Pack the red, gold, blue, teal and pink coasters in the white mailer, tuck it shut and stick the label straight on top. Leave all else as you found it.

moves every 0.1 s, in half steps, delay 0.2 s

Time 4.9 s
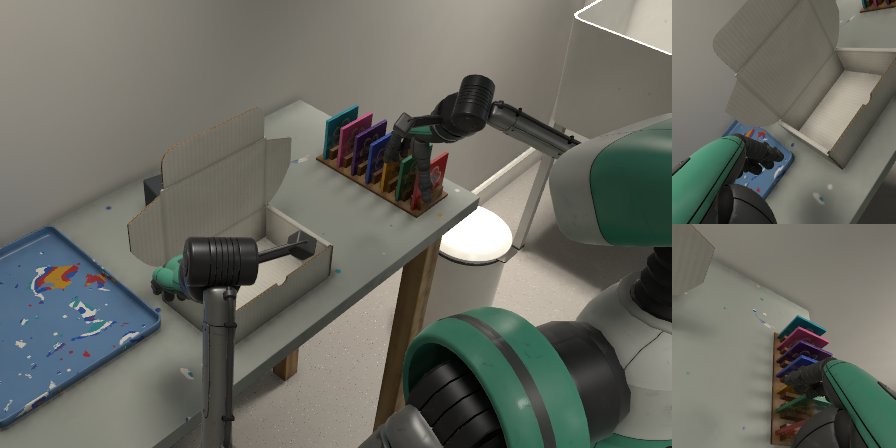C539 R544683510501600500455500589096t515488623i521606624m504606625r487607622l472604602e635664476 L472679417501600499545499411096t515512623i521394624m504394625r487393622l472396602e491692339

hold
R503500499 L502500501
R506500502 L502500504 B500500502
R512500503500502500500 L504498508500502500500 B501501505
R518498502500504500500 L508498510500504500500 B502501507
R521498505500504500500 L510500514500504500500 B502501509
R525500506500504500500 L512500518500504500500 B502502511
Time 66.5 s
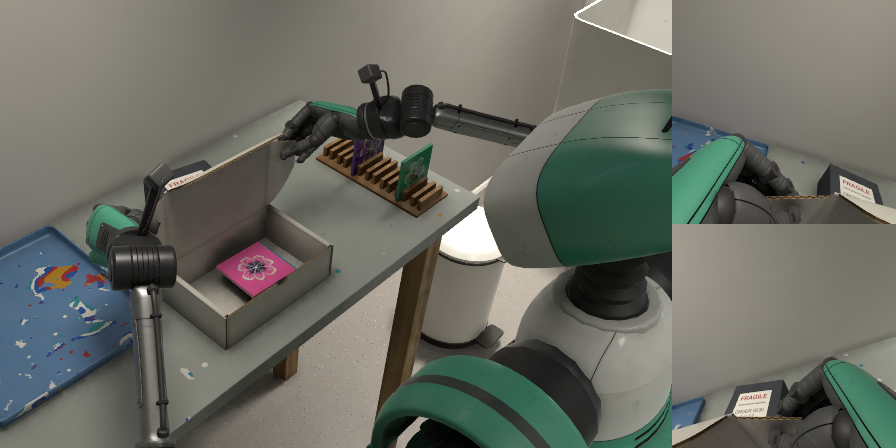C539 R493673507426557464456500590000t515539623i521551624m504554626r488560621l472550609e623661493 L447673455528557577594500466000t515463624i521450625m504446625r488441622l472450609e479685337

R509500477501536497500e487510499 L523500492498466501500t501489496
R508500473499538498500e480512499 L527500494497462499500t502487496i499508497m500505498
R505500472499538498500e467516498 L528500495499460498500t502485495i499509496m500506497
R503502469500538500500e457522497 L531502499500460500500t503486495i499510496r500503499
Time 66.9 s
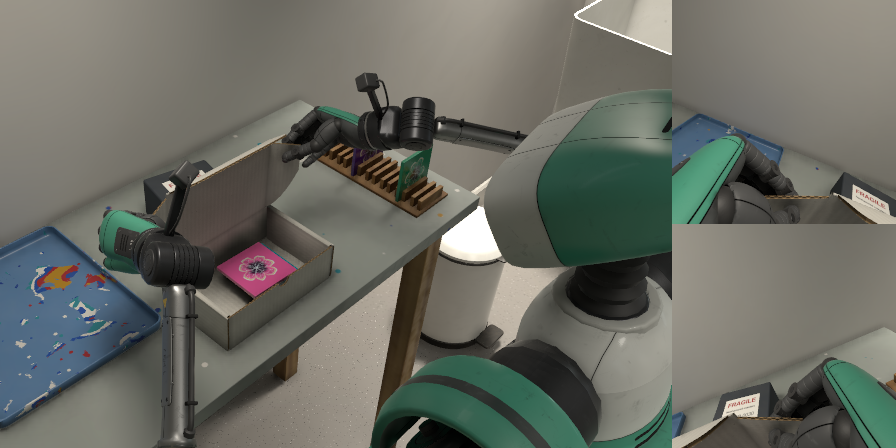C539 R494673505422559479474500597000t515539623i522550625m503554626r488559621l472550609e622663493 L449673454512558580599501485000t515462623i521450625m504446625r488441621l472451609e481688338

R502502467500538500500 L533504502500462500500t503485495i500512495m501508497
R500502464498538501500 L535504505501462497500
R496504462497538499500t503515494i498490496 L536506510501462497500
R497508459498538501500 L540508509503464501500
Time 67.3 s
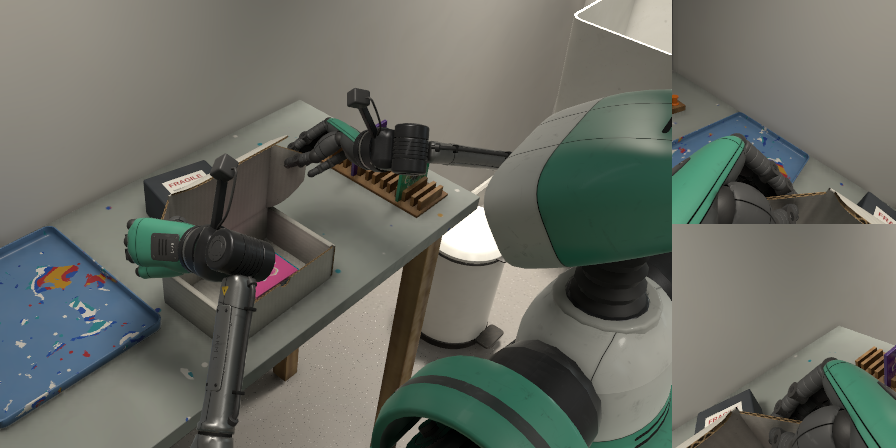C539 R496673501419559503503499600000t515540623i522552625m503554626r488558621l472550609e614667492 L454673452488559580599501514000t515461623i521449626m503446625r487441621l472451609e485692346

R499512455501534504500 L545514506504466502500
R508522454504526509500e460522483 L546522500509474503500m500504498e523514523
R516530456506516516500 L545530492514484507500
R522538461506506520500t500515494i500489495m501495497 L540540485518494509500
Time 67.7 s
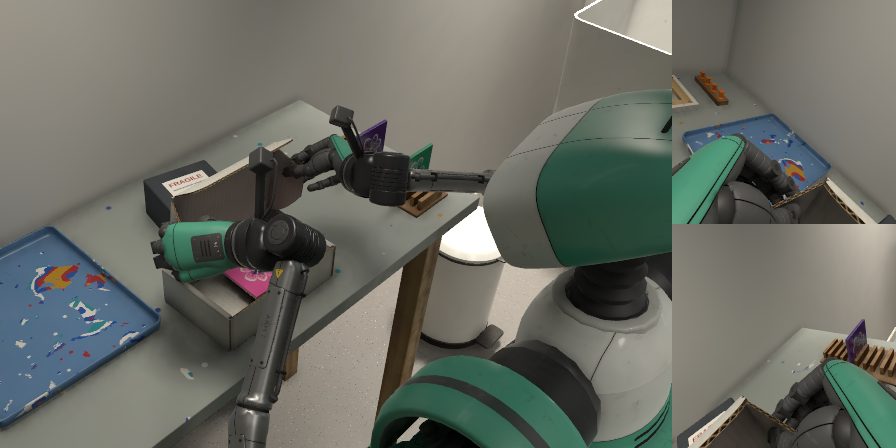C539 R496674495422557525531500595000t516539623i520554626m503552625r488557621l472550609e601672489 L460674452466557575591500541000t517461624i523448626m504448625r487443621l472451609e490695357

R524544467507500522500e533538485 L534544482519502511500
R524548474507496522500t499515494i500487494e544546480 L527548482519504511500m500501499
R522550478506496520500i499485494e545548474 L523550484519504511500
R517546482506498516500i499486495e539544472 L517548489516502509500
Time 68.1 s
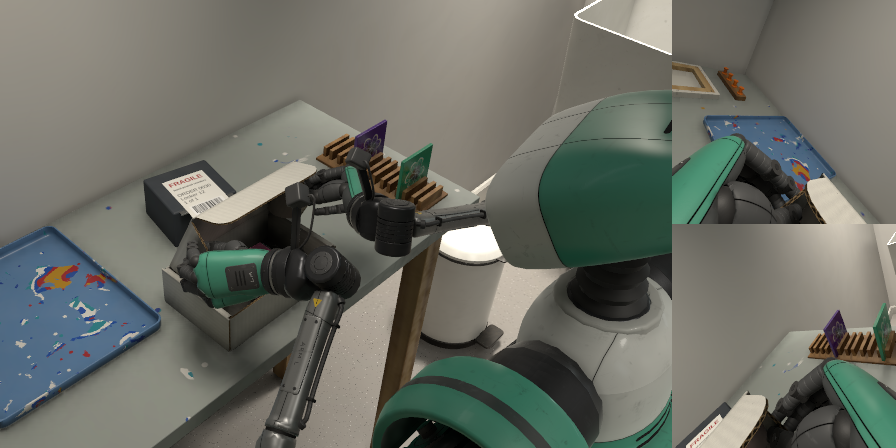C539 R501680488417543535539500592000t517540623i521555626m504552625r488557621l472550609e603678486 L467679448456543579587500548000t517462624i523448626m504449624r487443621l472451609e494700350

R511536488505498511500e531536474 L513538494511502505500
R504524492e519522485 L506524498506502501500
Li496515493
R497508495499498498500
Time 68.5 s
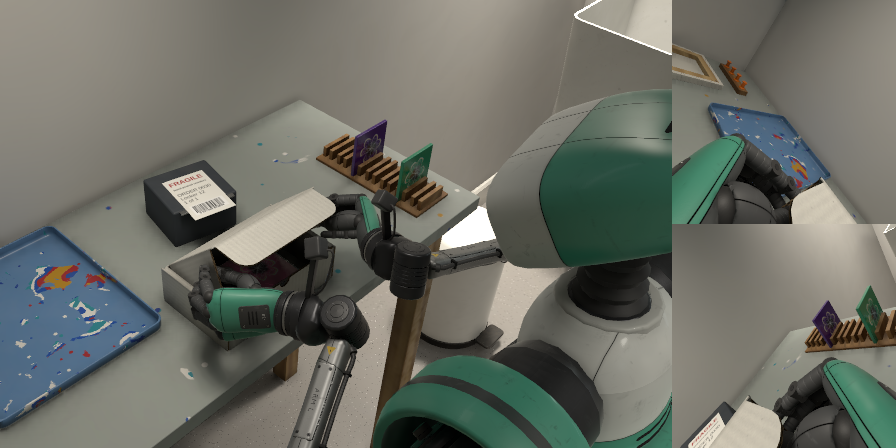C539 R505687485412530537538500592000t517539624i522554626m504552625r488557621l472550609e611687481 L471687445454529584588500548000t517462624i524448626m504448624r487443621l472451609e497702340

L501508504497502499500
R495506496t499516494l496500500
L499506503t501488496i499511496
L499506503t500496499i500504499m500501500
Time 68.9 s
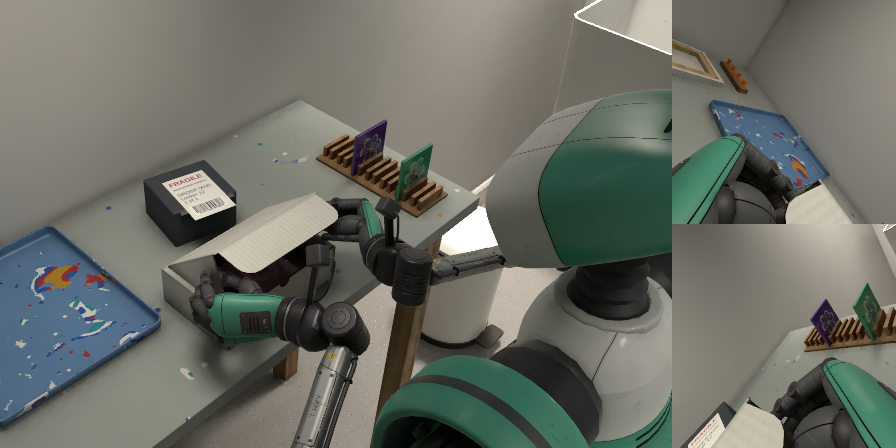C539 R506688485411528537538500592000t517539624i523553626m504552625r488557621l475550609e612688480 L471688445454528584588500548000t516462624i521448626m504448624r487443621l472451609e498703339

L501506502t500501500i501500500m500499500r500499500l500499500
Rm501495498l495501501 L502506499t500501500i500499500r500498500l500498500
Lt500502500i500499500m500498500r500497500l500497500
L502504499t500502500i499499499m500497500r500497500l500497500
L502502496t500505500i500493499m500493500r500494500l500493500
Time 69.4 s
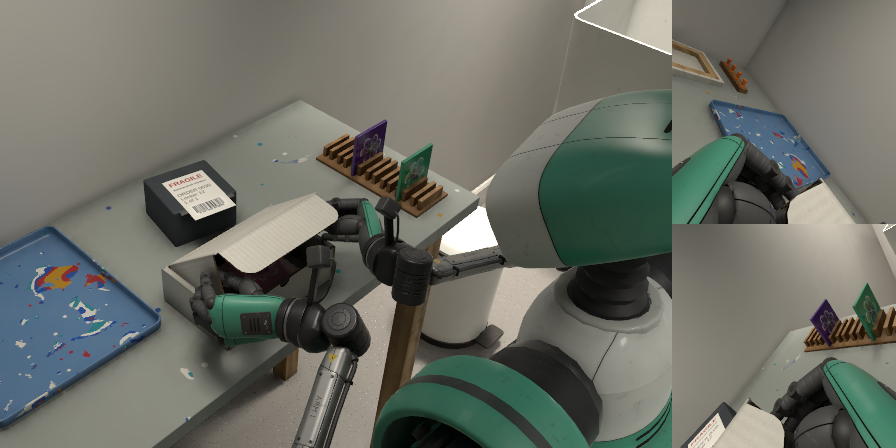C539 R506688485412528537538500592000t516539624i523553626m504552625r488557621l475549609e612688480 L472688444454528584588500548002t516464624i521446626m504447625r487442620l472450609e498703339

L508500483t499511500i500485499m500488500r500489501l500484500
L512498471t499515500i500481499m500485500r500488501l499481500
Ri497487494l494501501 L508494454499504498500t499518500i500483500m500484501r500487501l500483501e490490453
L495486443497508495500t500518500i500485500m500483501r500485501l500483500e478476435
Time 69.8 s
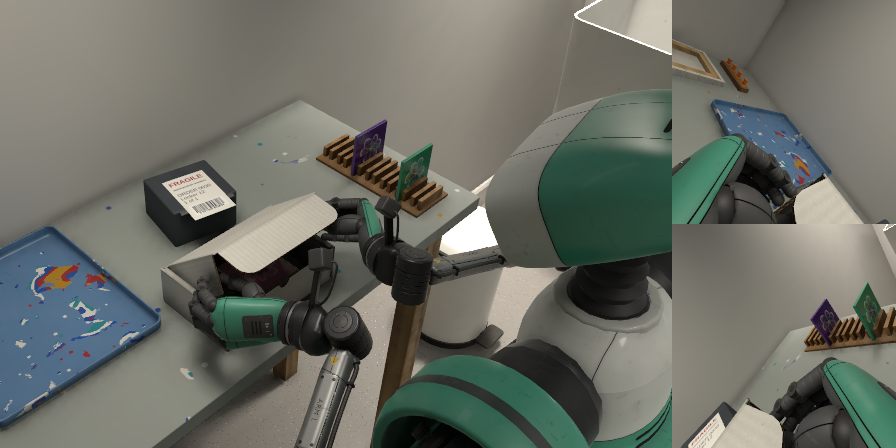C539 R506688485411529537538500592000t516539624i523553626m504552625r488557621l474549609e612688480 L473689443455529584588500547016t516469624i521438625m504439625r487435621l472441609e498703337

L467472447492516491500t500518500i500485500m500482500r500483501l500484500
L446458462488526489500t500518500i500484500m500481500r500480500l501484497
L446452484486532486500t500516500i500486500m500483500r500483499l501487496
L460452501484532484500t500509500i500490500r500489499l500491496
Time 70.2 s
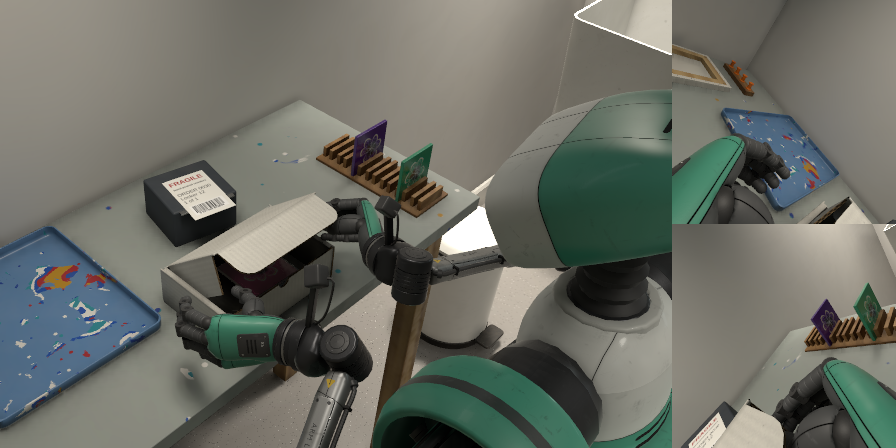C539 R506688485411529537538500592000t516539624i520553625m504552625r488557621l474549609e612688481 L471686433461533586591498542060t515492625i521416625m504417625r487416623l472416610e494698325

L468454514484532484500r500496499l499493497e458444487
Ri500488495l493501500 L472458519486532486500r500501500l499494497e460448498
L477462523486532486500r500501500
L481468525484532484500
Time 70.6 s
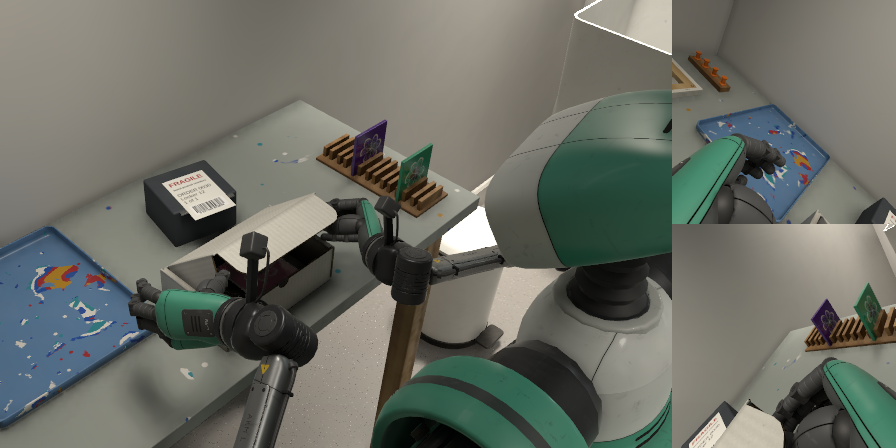C539 R506688485411529537538500592000t516539624i520553625m504552625r488557621l474549609e612688480 L463676432486545588598491520091t515507625i521401625m504401626r487399622l473405607e485686317

L483472533486532483500
L490478538486532483500
L498488547484532484500
L502496554484532484500
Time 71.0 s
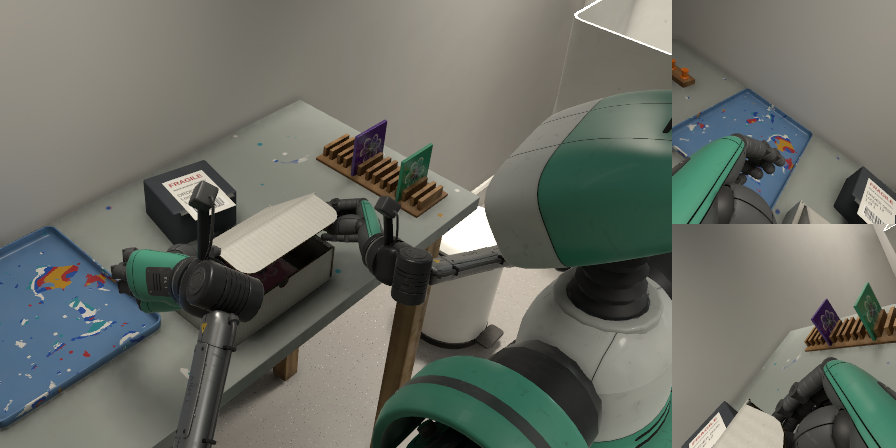C539 R506688485411529537538500592000t516539624i520553625m504552625r488557621l474550609e611688480 L459669437512554583598481498091t515507625i521401625m504400626r487400622l473404606e478678321

Rt500517493m500496498l492501501 L511506563486532483500
L514512568487532485500
L517516573486532486500
L517516573486532486500
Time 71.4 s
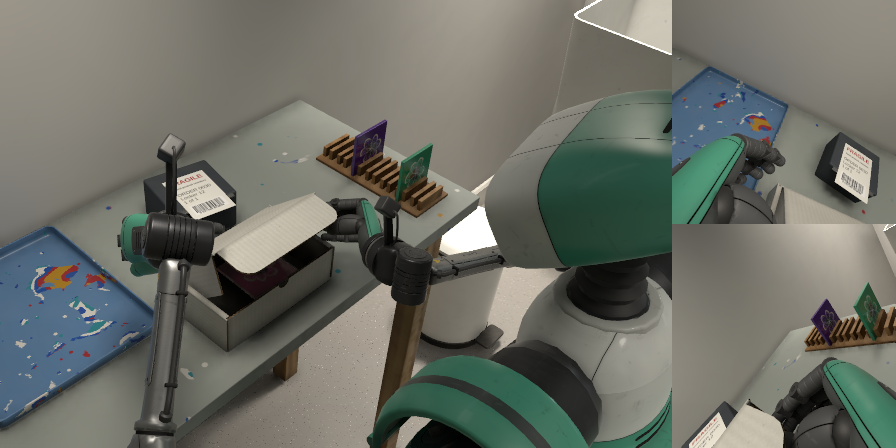C539 R506688485411529537538500592000t516539624i520553625m504552625r488557621l474550609e611688480 L461668448538560571592468478091t515507625i521401625m504400626r487400622l473404606e474676336

L519516571486532486500
Rl491501500 L519518571486530486500
L519518574486530486500
L517522573486530486500
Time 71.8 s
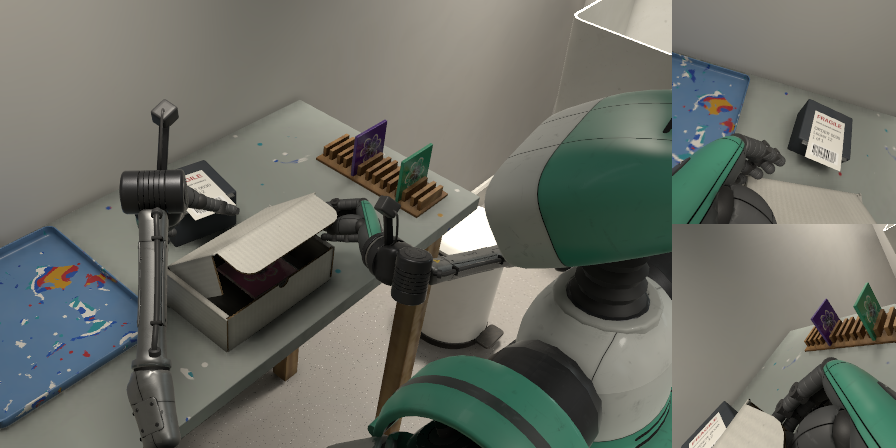C539 R506688485411529537538500592000t516539624i520553625m504552625r488557621l474550609e611688480 L466672463560561552580455461091t515507625i521401625m504400625r487400622l473404606e473672355

L519534564488528486500
L517548551489522488500
L512560525494512494500
L508564504
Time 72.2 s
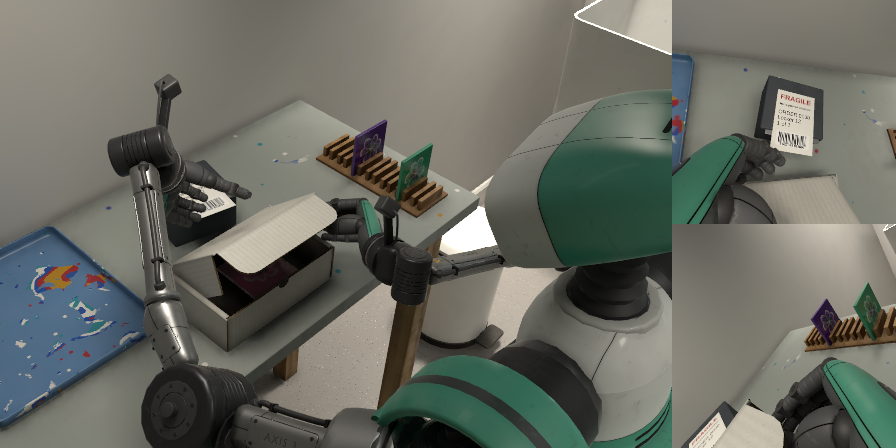C539 R506688485411529537538500592000t516539624i520553625m504552625r488557621l473551609e611688480 L471677477576557530564442449091t515507625i521401625m504400626r487400622l473403606e478665375

L504550492
Rl490500501 L504528492500498500500
L504512495
Lt500499500
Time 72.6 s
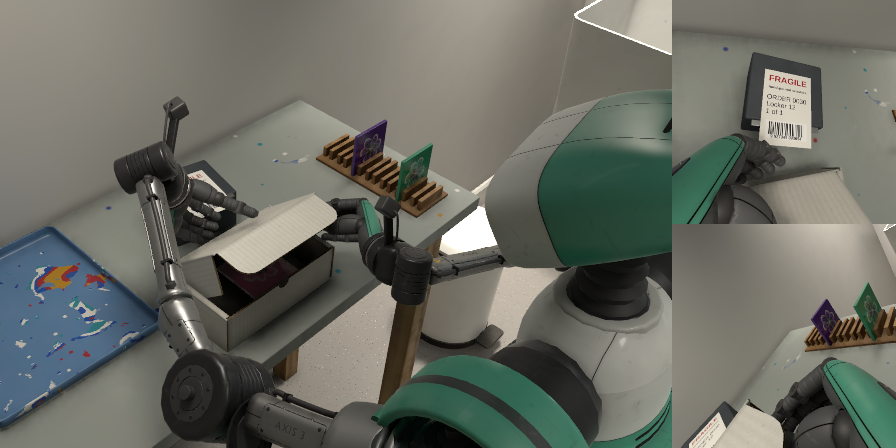C539 R506688485411529537538500592000t516539624i520553625m504552625r488557621l473551609e611688480 L474689480579556524559439447091t515507625i521401625m504400626r487400622l473403606e481667378

hold
hold
R498506497t500508497i500494498m500498499l497500500 L500502500t498501500i500498500m500498500r500498500l498495497
R501506497t500499500i500499500m500499500l500499500e506510491 Ll498494497
Ri500501500m500501500r500501500l500501500e510516486
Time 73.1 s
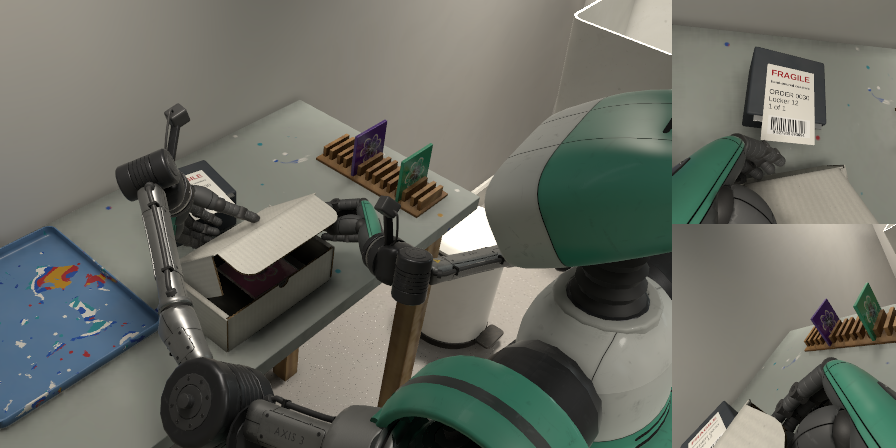C539 R506688485412529537538500592000t516539624i520553625m504553625r488557621l474551609e611688480 L474690479579556524559439448092t516507624i521401625m504400626r487400622l473403606e481669377

R502506496t500499500i500502500m500502500r500502500l500502500 Ll499497499
Rt500499500i500502500m500502500r500503500l499503500e507512488 Ll500499500
R504502495t500498500i500502500m500503500r500504500l499505501
R522500490t499492500i500510499m500510499r500509501l498512500e523516484 Lt498501500
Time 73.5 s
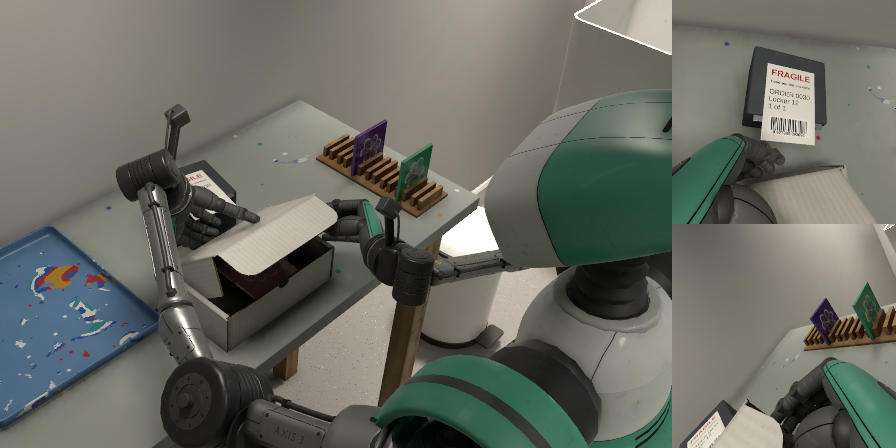C539 R506688484411529536538500593003t516537624i521555626m504554626r488558621l475552609e613690479 L474690479579556524559439448094t516508624i521398625m503399626r487398622l472398604e481669377

R543500488t499486500i500514499m500513499r500511501l497522499e543518481
R553494515498496494500t499482500i500517500m500517500r500517501l498521499e564498495
R554484548497492488500t500481500i500517500m500516500r500514501l500516500 Lt498500500
R548470571495488482500t500482500i500517500m500518500r500518500l500517500
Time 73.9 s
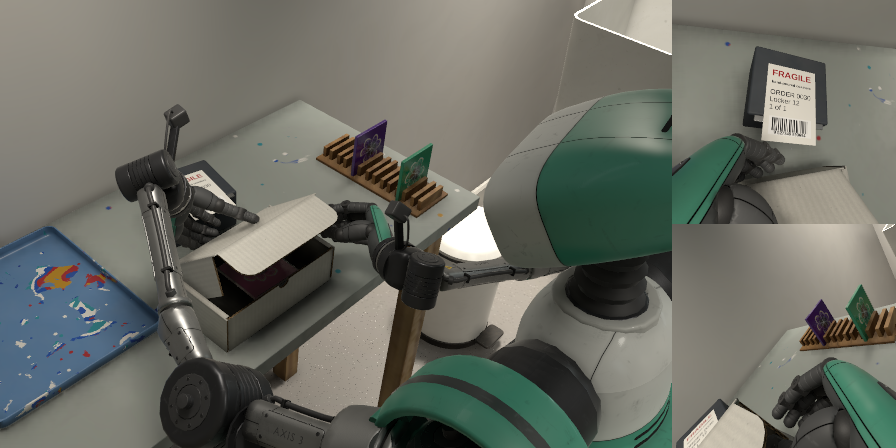C539 R511689482411530536537500593020t515529624i521564625m504564625r488567621l473565609e618693475 L474690479579556524559438448095t515509624i521398625m503399626r487398622l472400605e481669377

R536454575493486476500t500482500i500517500m500518500r500518500l500516498
R512428547491484472500t500482500i500517500m500518500r500520499l500514496e515428540
R490408507492484470500t500483499i500516500m500517500r500517499l500509496e464456536 Lt498499500
R469424461493486476500t500488499m500514500l499513494e417496524
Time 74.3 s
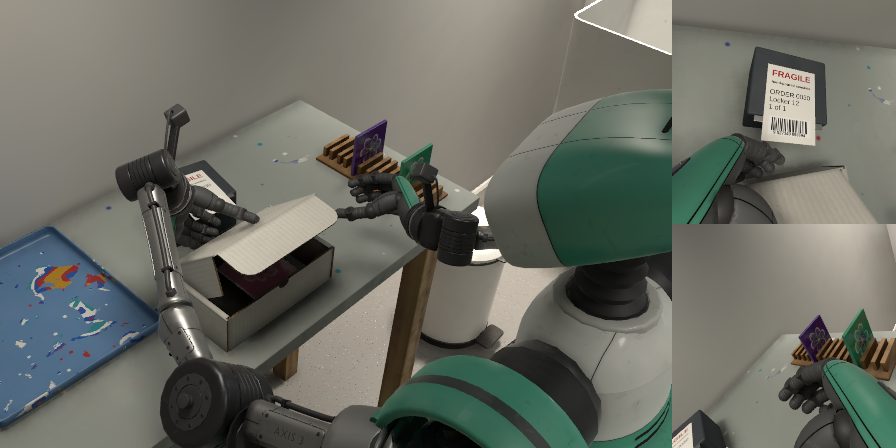C539 R521684495414542527530499595066t515506624i521587625m504586625r488589622l472590609e633681482 L474690479579556524559439448095t515509624i521398625m503399626r487398622l472400605e481669377

R454456427496490483500i500507499r500505500e387522508 Lt499499500
R444486410497496492500e380532494
R446504409e391528481 L500500500500500500500
R459524429501500502500 L501504497498500497500
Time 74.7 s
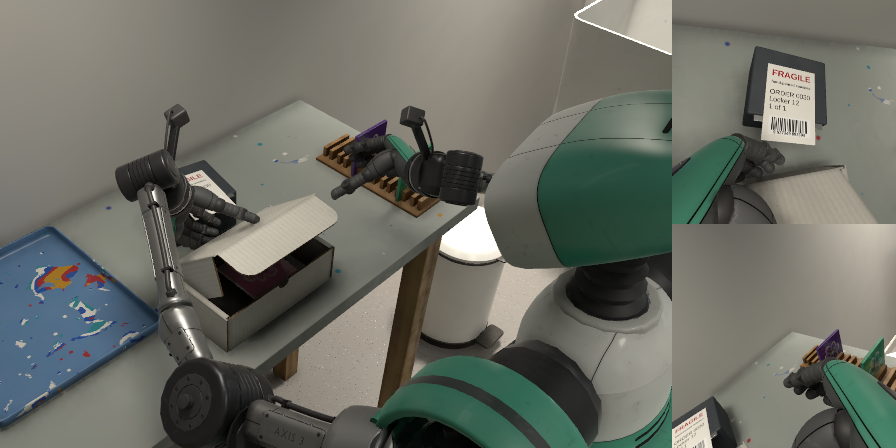C539 R516669489420558517520500598096t515489623i521604625m504605626r488606621l472602603e619678487 L474690479579556524559438448096t515509624i521398625m503399626r487398622l472400605e481669377

R474538457501500504500 L501506494497500495500
R488544486500500507500
R498546504501498509500 L501504497t497499500
R497546514501498509500 L502502496502500503500
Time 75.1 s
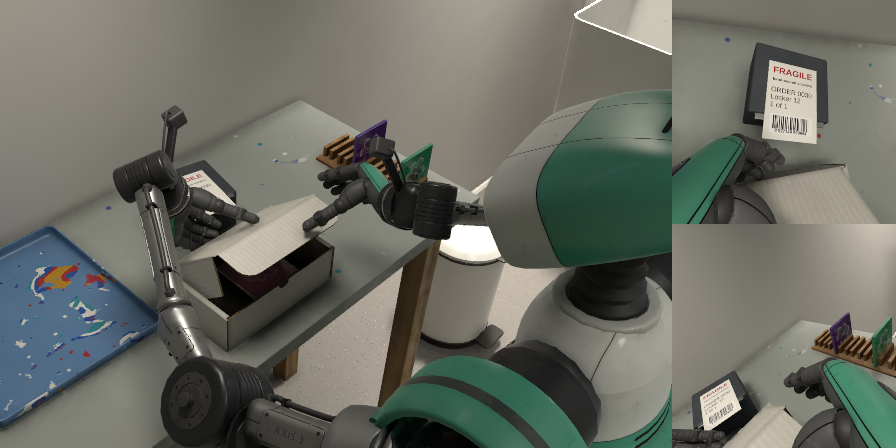C539 R506673474420558517520500598096t515488623i521604625m504606625r488607622l472604602e603684483 L474691479581554523558436449095t516508624i521398625m503399626r487398622l473400605e481668378

R493544519501500509500e533504499 L502502496503500505500
R488540522504502509500e527500501 L502502496504500507500t497499500
R487534523504502509500e521502498 L503504498504500507500l498499499
R486528522501500509500t499506502e515506497 L505504497506500506500
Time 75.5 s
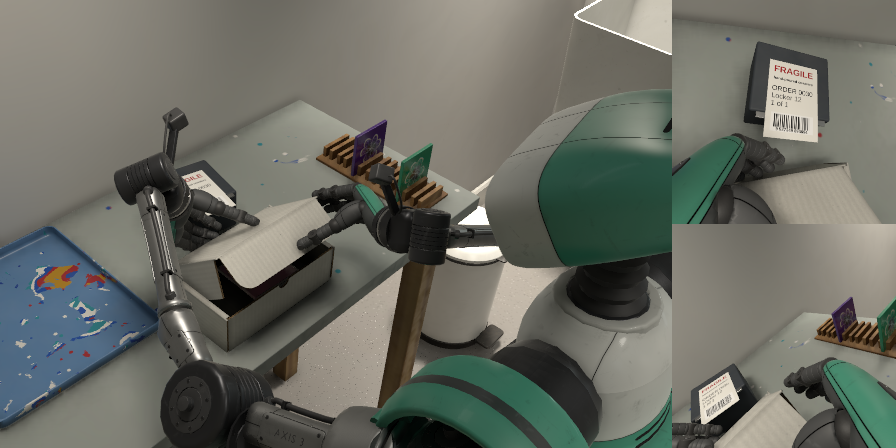C539 R505683476416552516519501598096t516484622i521604625m504606625r488607622l472604602e610686482 L474691478580555524559438448094t516508624i521398625m503399626r487398622l473399604e481669377

R486524519501500509500t499509503e509508496 L505504497506500506500
R487520516503502508500t500511504e505506497 L505506497507500507500t496499500l498498499e494510480
R488514515503502508500t500512504 L505504497507498507500l497498499
R492508510502502506500t500513504 L505504497
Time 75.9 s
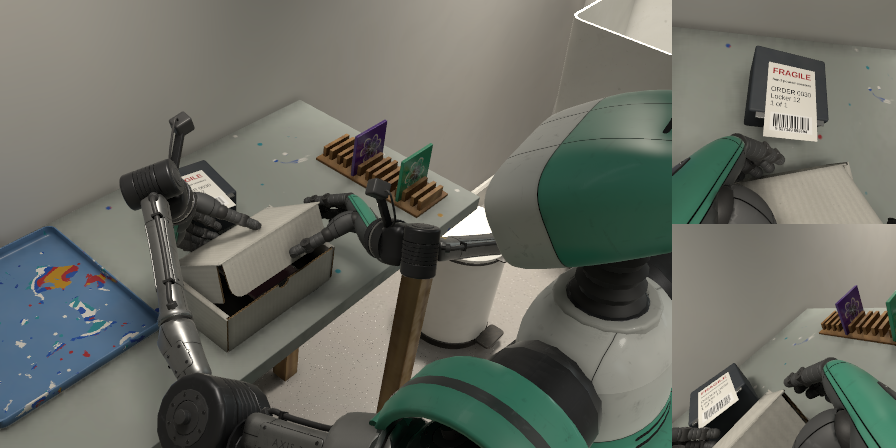C539 R502689480413546516519501598096t515481621i521604625m504606625r488607622l472604602e613687481 L475692478577558526561442446094t516508624i521398625m503399626r487398622l473399604e481672374

Rt500513504
Lt495499500l497499499
Rt501511503
hold
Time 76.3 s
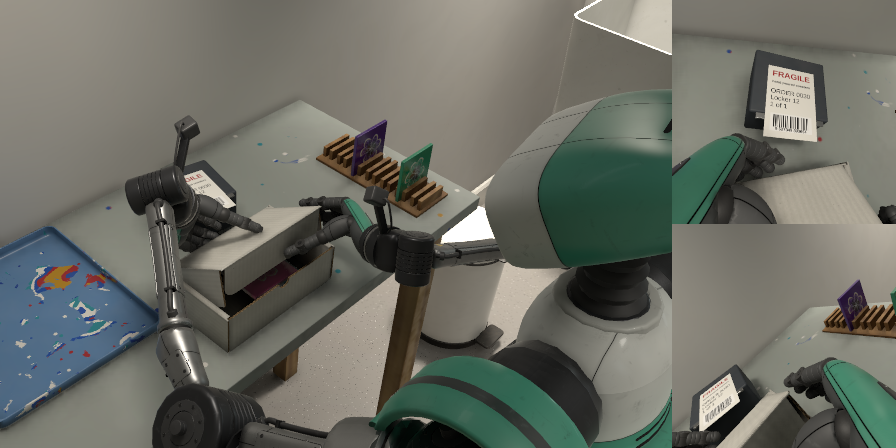C539 R501691481411542517519500598096t514486622i521604625m504606625r488607622l472604602e614688480 L475692478575559528563446444094t516508624i521398625m503399626r487398622l473398604e480673371

Lt495499500
Rt502508502
Lt494499500
hold
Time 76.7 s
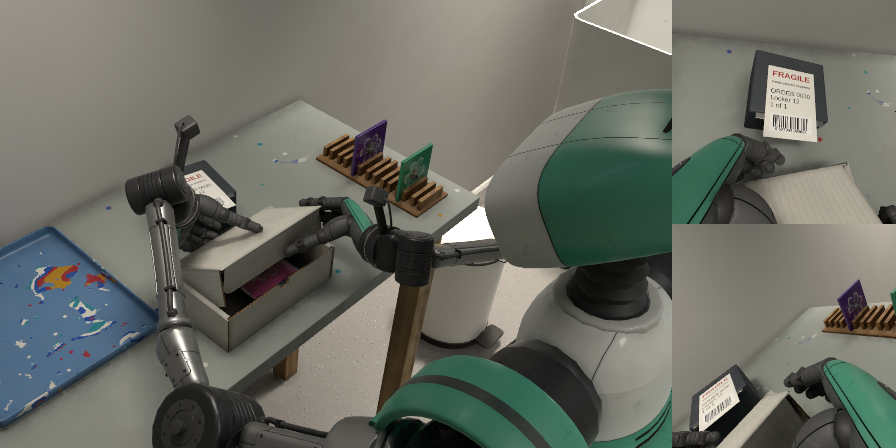C539 R501691481411543517519500598096t514489623i521604625m504606625r488607622l472604602e614688480 L475692478575559528563446444094t516508624i521398625m503399626r487398622l472399604e480673371

Rt503506502
Rt503506501
Rt503505501
R499498503 Lt494502499i500498500m501498500r500498500l498497498
R503504501t503504501 L507512496501500502500
R503514498t503503500 L509520492m500498500
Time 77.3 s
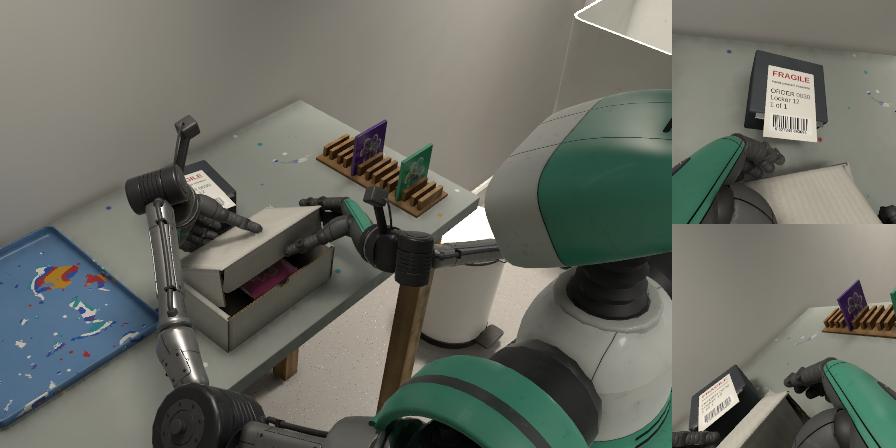C539 R501691481411543517519500598096t515490623i521604625m504606625r488607622l472604602e614688480 L475692478575559528563446444094t515508624i521398625m503399626r487398622l472399604e480673371

R505516497 L509520492503500505500t494502499l498497498
R503512498 L508516494507500507500l498497498
R503510498 L507516496511500512500
R507508496 L507514496512500514500l498497498
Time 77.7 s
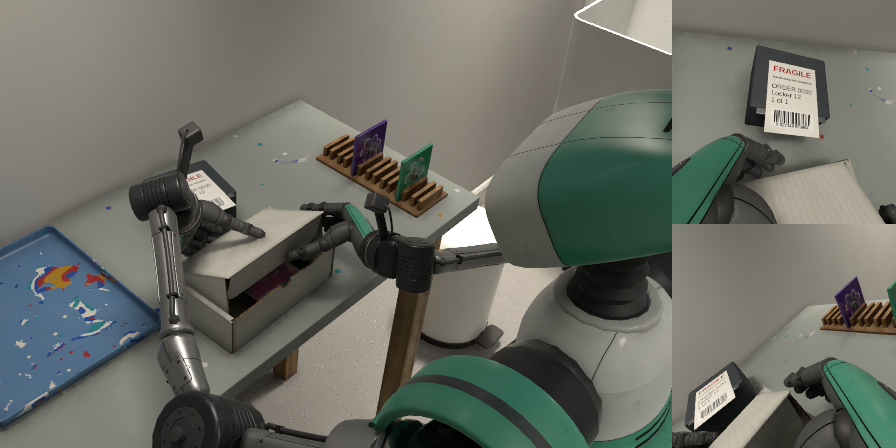C539 R501694481411543517519500598096t515490623i521604625m504606625r488607622l472604602e615689480 L476694477574561529564448444096t516511624i521398626m504396626r487396622l472398604e480674370

R515500490 L507512496509500511500t494499500l498498498
R524492482 L507510496507500507500t497493502i500501500m500501500l499499500
R532490479t504501501 L507508496512500511500t498491502
R533488480t504501501e521492505 L505508497516500516500i500501500m500502500l499500500
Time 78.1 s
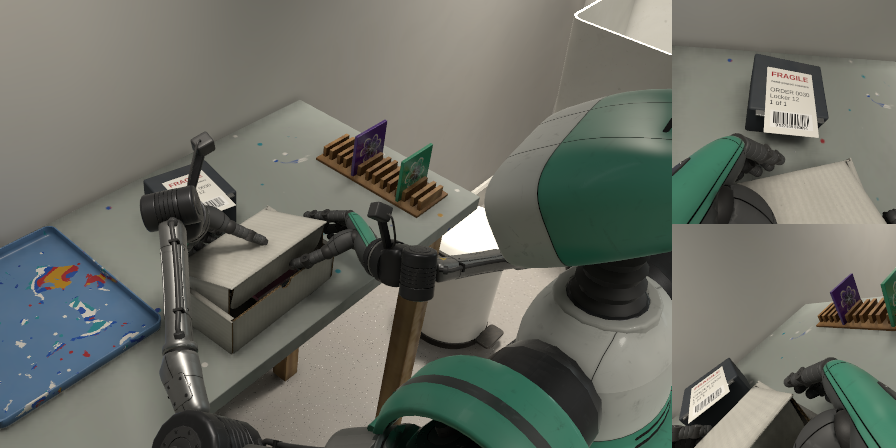C539 R503696479411543517519500598096t514491623i521604625m504606625r488607622l472604602e617689479 L476696477569564533568457441096t517512623i521398626m504396626r487396622l472397603e480677366

R529486485500500500500t501499501 L503506498519498521500l499499500
R519486492t498497500 L503506498523498523500t498493502
R511492498 L503506498524498525500t498495501
R504496499 L503506498522500526500t497497501i500494499l500501501
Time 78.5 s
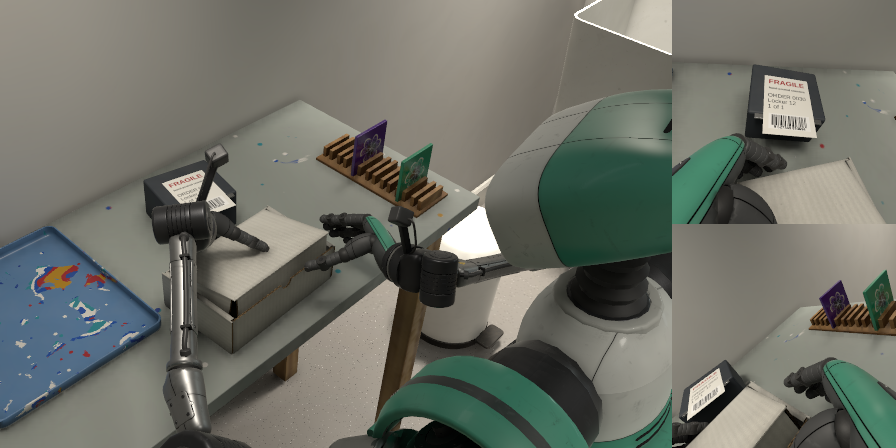C539 R510694475411542518519500598096t518491624i521604625m504606625r488607622l472604602e621688480 L477697476562568539572471437092t517508624i520405627m504398626r487396622l472396602e480681361

Rt499499500 L503508498520500523500t497499500m500499500
L504510499517500518500t497503499i501493498m500498500
L503508501511500512500t496503499
L503506501t496503499
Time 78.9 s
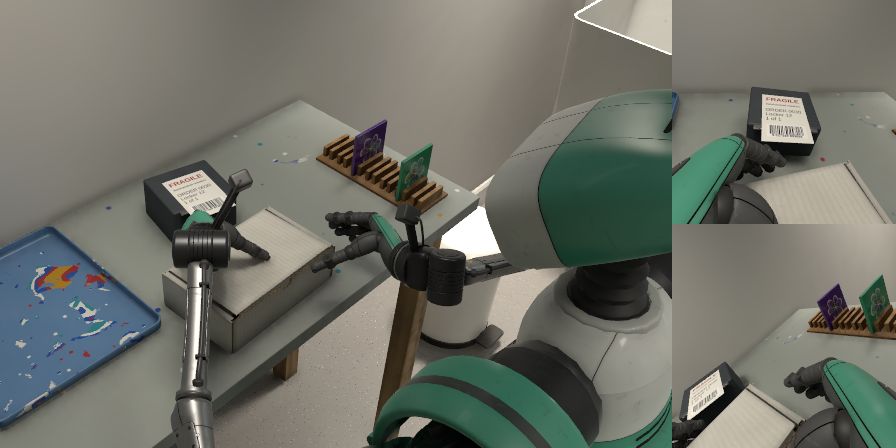C539 R511692475411543518519500598096t516488623i521604625m504606625r488607622l472604602e622687480 L477697476550571550575493434093t518507625i521400626m504398626r487396622l472398603e481685354

Lt495503499
L503506501t493502499
Lt492502499
hold
Lt491502499
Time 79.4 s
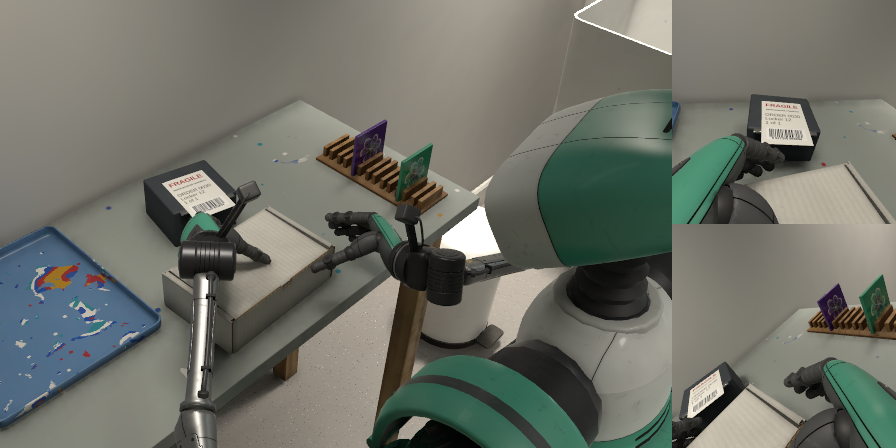C539 R511693475411543518519500598096t515488623i521604625m504606625r488607622l472604602e622687480 L477698476547571553575500434096t519510624i521396625m504397626r487396622l472398603e482687352

Lt490502499
L502506499
Lt489502498
hold
Lt489502498
Lt488501498
hold
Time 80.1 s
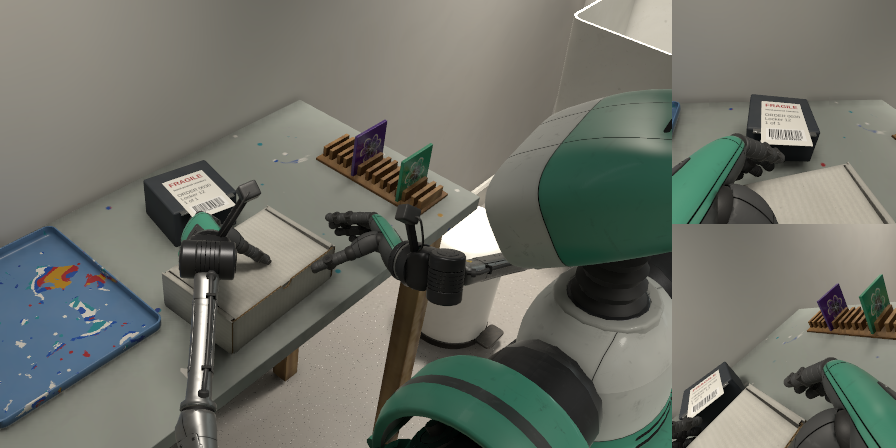C539 R511693475411542518519500598096t515488623i521604625m504606625r488607622l472604602e622687480 L477698476547571553575499434096t518510623i521396625m504397626r487396622l472398603e482687352

Lt488501498
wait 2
Lt488500498
hold
Lt489499498
Lt488498499
Lt492498499
Lt493498500
Lt492498499
Lt494497500
Lt495497500
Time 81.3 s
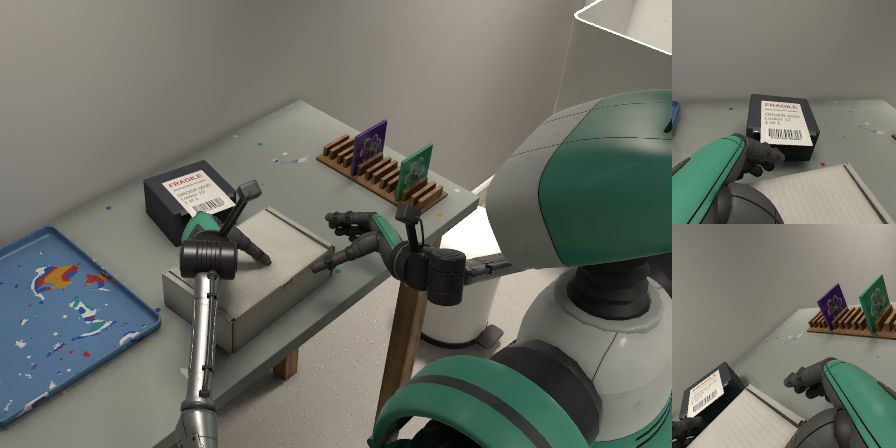C539 R511693475411542518519500598096t515488623i521604625m504606625r488607622l472604602e622688480 L477698476547571553576499435096t517511623i521396625m504397626r487396622l472398603e482687352

hold
Lt495496500
hold
Lt495495501
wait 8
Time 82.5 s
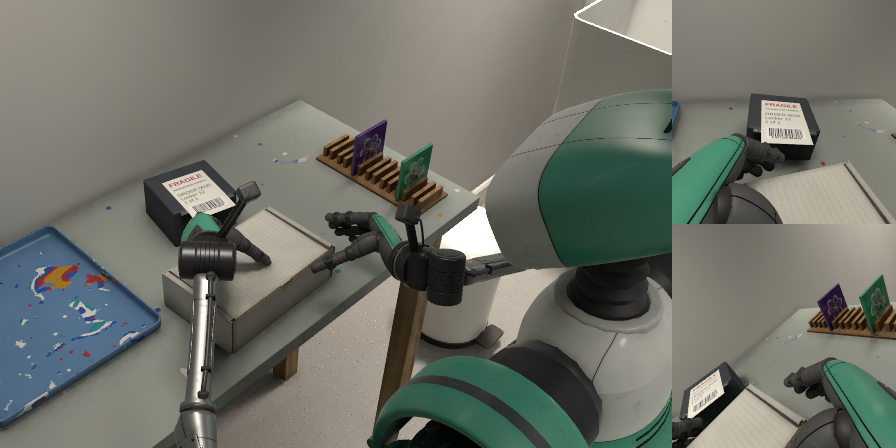C539 R511692475411542518519500598096t515488623i521604625m504606625r488607622l472604602e622687480 L477698476547571553575499434096t518511623i521396625m504397626r487396622l472398603e482687352

hold
hold
Lt495495500
hold
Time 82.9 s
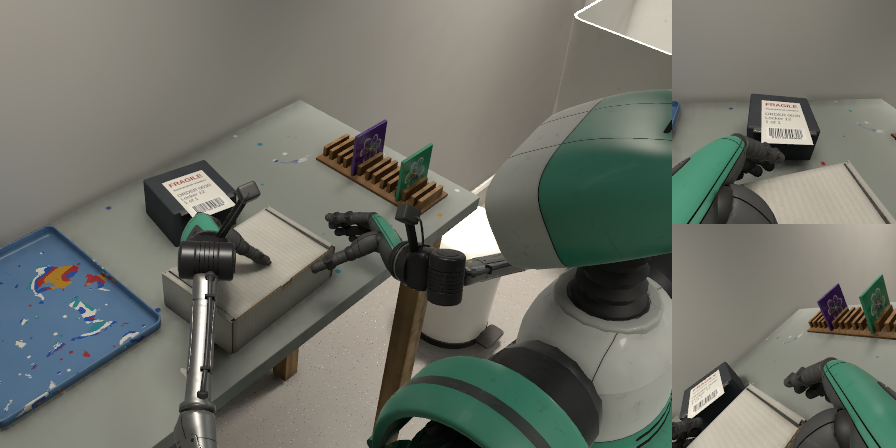C539 R511692475411542518519500598096t515488623i521604625m504606625r488607622l472604602e622687480 L477698476547571553575499434096t518510623i521396625m504397626r487396622l472398603e482687352

hold
Lt495495501
hold
hold
Lt494494501
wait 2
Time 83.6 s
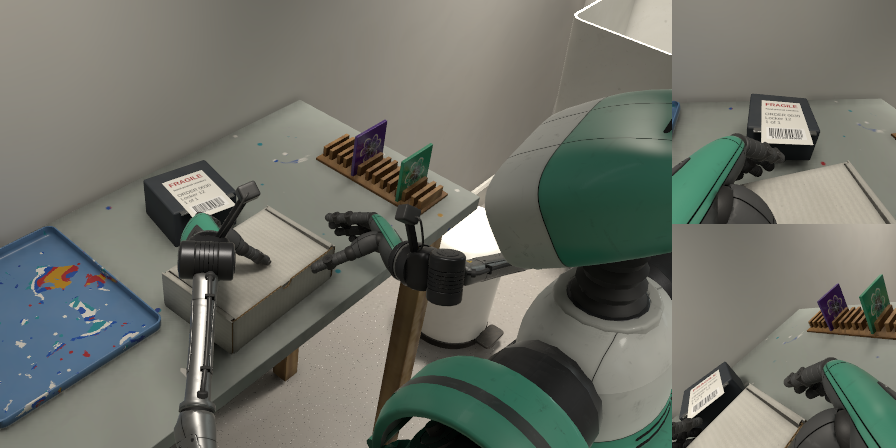C539 R511692475411542518519500598096t515488623i521604625m504606625r488607622l472604602e622687480 L477698476547571553575499434096t518510623i521396625m504397626r487396622l472398603e482687352

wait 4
Lt494494501
hold
hold
hold
Lt493494501
hold
hold
R493482504506498494500t500505501i500499500m500499500r500499500l500499501 L491482501t494493502i500502501r500501500l500499499
R487462509513496487500t500511502i500494501m500494500r500493500l500495503 L480456499501502504500t496487502i500507500m500506500r500507500l500503502
R480446513521494481500t500516501i500489500m500488500r500488500l500491505 L468444485498510511500t500485501i500511501m500511500r500512500l500507503
R476444514525492476500t500513500m500489500r500489500l500492504 L463450470491518518500t502490500i500510500m500511500r500512500
R467452512528492474500t500510500i501496498m500488500r500489500l500491504e451474521 L465464459487524523500t501493499i500510499m500511499r500512500l500505503
